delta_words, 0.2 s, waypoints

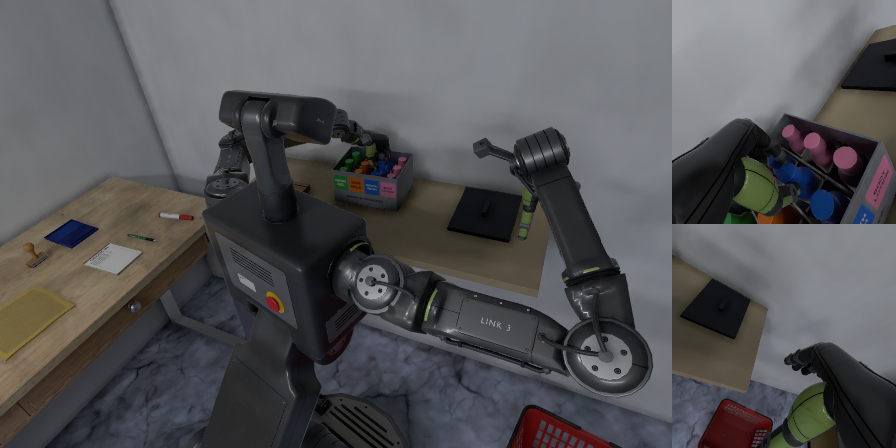R 334 534 670, 0 100 1, 66 -1 75, 96, tips 15 -12 123, 21 106 124, 4 106 125, -13 107 122, -28 104 102. L 72 681 1194, 14 99 9, -81 17 -56, 11, tips 16 -27 124, 16 -62 126, 7 -44 63, -10 -43 56, -22 -42 51. Base. Camera 797, -6 60 80, 99 10 0

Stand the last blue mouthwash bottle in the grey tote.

R right 0t500500500 L left 1 down 5 away 1 close 11t502482495i502517495m500500500r500500500l500500500 B500500500
